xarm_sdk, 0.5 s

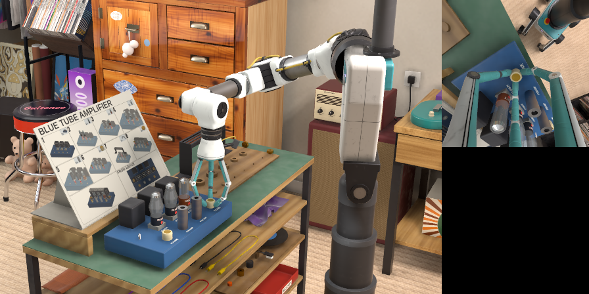R 414 -126 73, 1 2 -100, -11 99 2, 20, tips 0 -16 198, 16 9 198, -14 8 198. Base. Camera 148 1747 992, 12 -92 -37, -99 -13 1
arm.set_servo_cartesian([413.6, -126.2, 72.7, 179.0, 0.9, -173.7])
arm.set_gripper_position(98)
arm.move_thumb(0.0, -15.7, 198.0)
arm.move_index(15.5, 9.0, 198.3)
arm.move_middle(-13.8, 7.7, 198.4)
base.move(0.0, 0.0, 0.0)

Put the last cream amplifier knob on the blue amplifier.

arm.set_servo_cartesian([412.7, -127.6, 63.6, 179.1, 0.7, -173.7])
arm.set_gripper_position(131)
arm.move_thumb(0.0, 11.5, 186.9)
arm.move_index(-20.0, -11.5, 181.3)
arm.move_middle(21.7, -11.8, 180.9)
base.move(-0.1, -0.2, 0.0)
